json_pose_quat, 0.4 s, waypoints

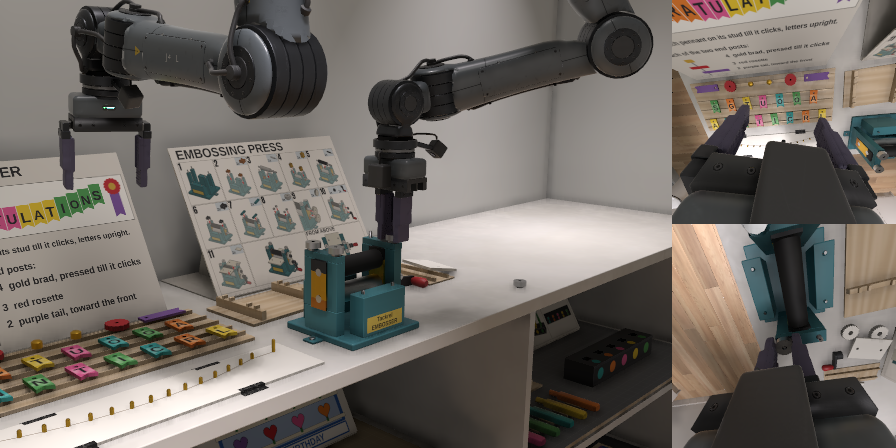R 168 -130 153, 0 0 -100, 100 0 0, 24. L 399 246 252, 10 0 -99, -29 -96 -3, 94. Base. Camera -635 790 413, 70 -69 -20, -70 -71 1
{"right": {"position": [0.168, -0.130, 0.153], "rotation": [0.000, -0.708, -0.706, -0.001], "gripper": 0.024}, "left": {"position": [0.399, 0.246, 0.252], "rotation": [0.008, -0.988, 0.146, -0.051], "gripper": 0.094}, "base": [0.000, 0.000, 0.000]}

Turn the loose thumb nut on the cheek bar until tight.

{"right": {"rotation": [0.000, -0.943, -0.334, -0.002], "gripper": 0.000}, "left": {"position": [0.400, 0.246, 0.253]}}
